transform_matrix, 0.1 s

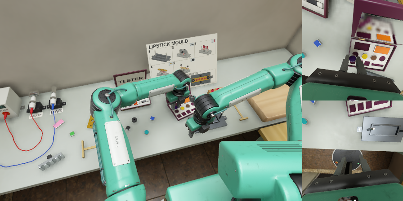R 398 -76 113, 0 0 -100, 23 -97 0, 42. L 597 -54 56, -1 1 -100, 21 -98 -1, 23. Base. Camera 56 218 886, 59 -15 -80, -25 -97 0
right matrix: 0.974 0.226 -0.001 0.398 0.226 -0.974 0.000 -0.076 -0.001 0.000 -1.000 0.113; gripper: 0.042
left matrix: 0.977 0.211 -0.008 0.597 0.212 -0.977 0.008 -0.054 -0.006 -0.010 -1.000 0.056; gripper: 0.023
base: 0.000 0.000 0.000

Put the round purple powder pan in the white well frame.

right matrix: 0.974 0.226 -0.001 0.397 0.226 -0.974 0.000 -0.076 -0.001 0.000 -1.000 0.114
left matrix: 0.975 0.221 -0.005 0.596 0.222 -0.975 0.003 -0.067 -0.005 -0.004 -1.000 0.040; gripper: 0.020
